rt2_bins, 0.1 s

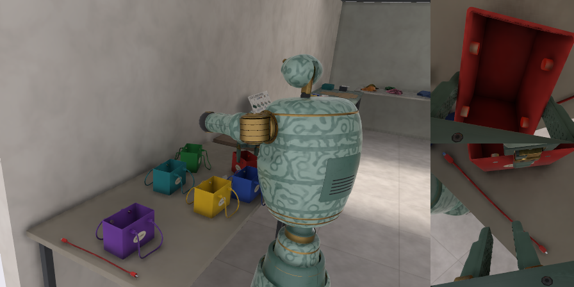R 395 -171 163, 1 17 -99, 100 0 1, 26. L 446 -38 92, 1 0 -100, -12 -99 0, 90. Base. Camera -796 958 688, 80 -51 -31, -52 -85 6

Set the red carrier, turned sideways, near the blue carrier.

0 128 128 128 128 128 128 196 128 128 128 128 128 128 53 128 128 128
